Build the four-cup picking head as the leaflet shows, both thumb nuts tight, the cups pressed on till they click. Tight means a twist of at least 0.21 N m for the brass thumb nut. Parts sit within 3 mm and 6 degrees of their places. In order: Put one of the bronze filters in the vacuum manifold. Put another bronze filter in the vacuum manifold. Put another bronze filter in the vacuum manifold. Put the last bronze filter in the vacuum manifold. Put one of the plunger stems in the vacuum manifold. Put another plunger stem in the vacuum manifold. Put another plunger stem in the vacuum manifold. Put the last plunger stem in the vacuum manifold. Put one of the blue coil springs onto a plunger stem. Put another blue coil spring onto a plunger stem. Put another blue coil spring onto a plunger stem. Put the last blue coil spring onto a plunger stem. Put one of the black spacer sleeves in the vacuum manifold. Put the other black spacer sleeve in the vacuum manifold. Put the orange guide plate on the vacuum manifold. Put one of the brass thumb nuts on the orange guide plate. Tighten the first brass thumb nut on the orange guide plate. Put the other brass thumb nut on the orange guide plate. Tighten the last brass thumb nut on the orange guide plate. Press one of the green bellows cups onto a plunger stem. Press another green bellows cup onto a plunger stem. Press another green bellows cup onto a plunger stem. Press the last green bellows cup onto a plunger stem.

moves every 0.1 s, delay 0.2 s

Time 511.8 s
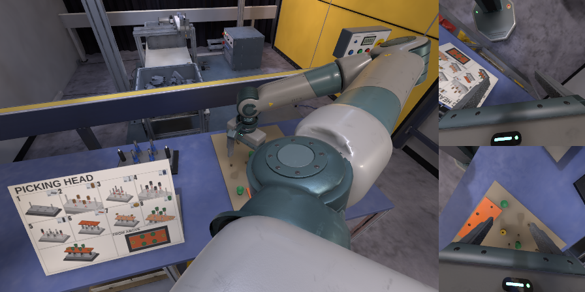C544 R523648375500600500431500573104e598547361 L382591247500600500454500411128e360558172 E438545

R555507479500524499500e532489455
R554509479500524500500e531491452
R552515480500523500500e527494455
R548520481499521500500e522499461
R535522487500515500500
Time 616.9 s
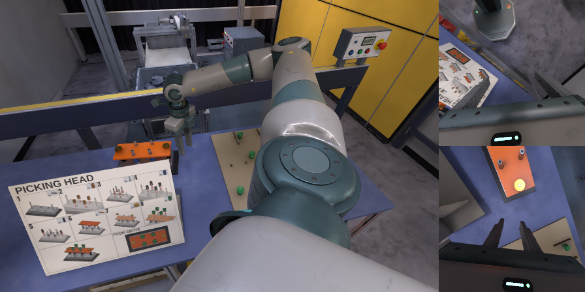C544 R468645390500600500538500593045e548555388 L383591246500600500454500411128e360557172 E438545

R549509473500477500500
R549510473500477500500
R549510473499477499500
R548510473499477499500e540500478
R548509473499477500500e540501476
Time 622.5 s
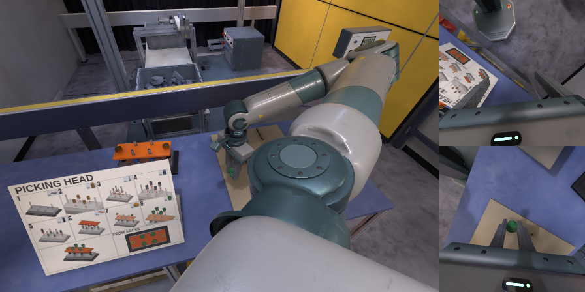C544 R511652366500600500442500582027e590551368 L382591247500600500454500411128e360557172 E438545

R500500499
hold
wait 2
R495495501500498500500
R487492504500495500500
R472489510500490500500
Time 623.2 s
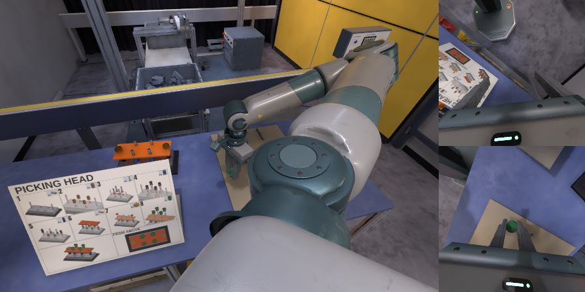C544 R511652366500600500442500582027e589551368 L382591247500600500454500411128e360557172 E438545

R458489516501485500500
R447489521501481500500
R440490523501478500500
R438490524500477500500
R438490524500477500500
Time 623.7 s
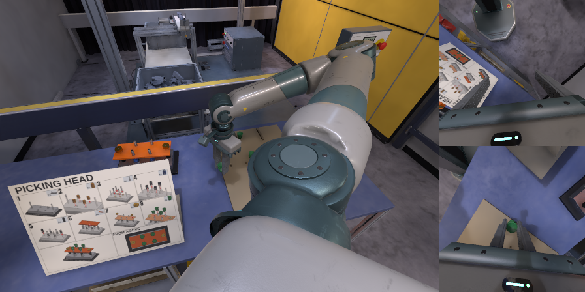C544 R499649371500600500430500572027e579553376 L382591247500600500454500411128e360557172 E438545

R438489523500477500500
R439489523501477501500e440504520
R438489524501477501500e440500517
R438490524501477501500
R438490524501477500500
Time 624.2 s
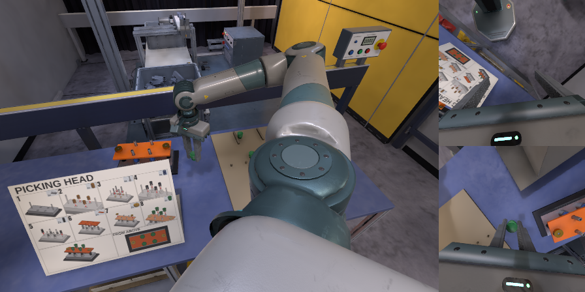C544 R472645381501600499410501544027e555557387 L383591246500600500454500411128e360557172 E438545

R438490524501476501500
R438489524501476501500
R438489524501477501500
R438490524501477501500e436500499
R438490524501477501500e433497496
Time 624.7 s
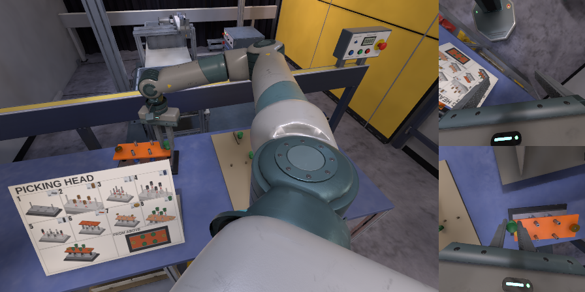C544 R446641392501600499401501510027e530557391 L383591246500600500454500411128e361557172 E438545

R438492524501477500500
R440496523501478500500
R450505519501481501500
R463515515502486501500
R479519509502492501500
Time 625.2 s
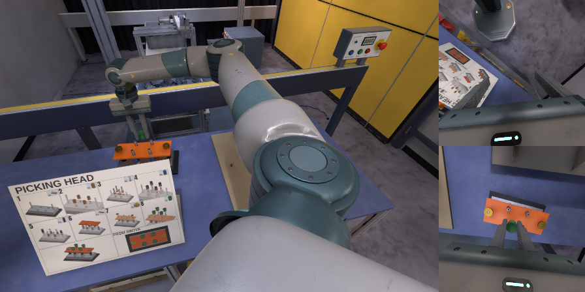C544 R419638403501600499403501477027e502557389 L383591246500600500454500411128e361557172 E438545

R491518504
R499511501
hold
hold
hold
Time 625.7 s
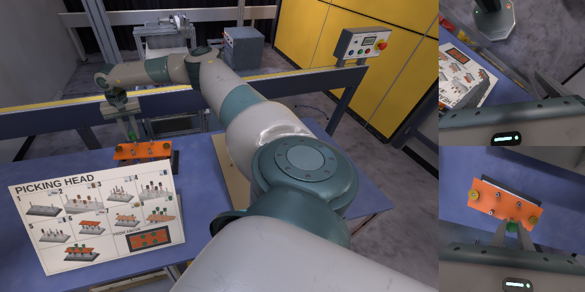C544 R409645407500600500407500464027e491561386 L383591246500600500454500411128e361557172 E438545

hold
hold
hold
R501498498
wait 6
R501501498
R502504498500499500500
R502507498
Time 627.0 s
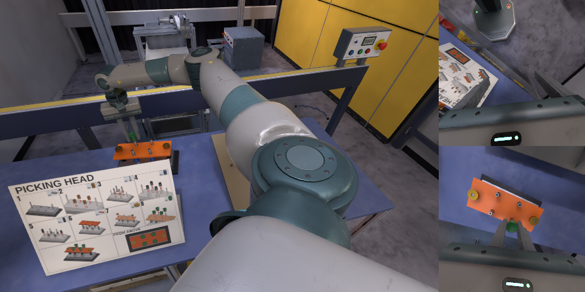C544 R410645407500600500407500464027e491561386 L383591246500600500454500411128e361557172 E438545

R501508498
R500507499
R500506499
R500505499
R501504498
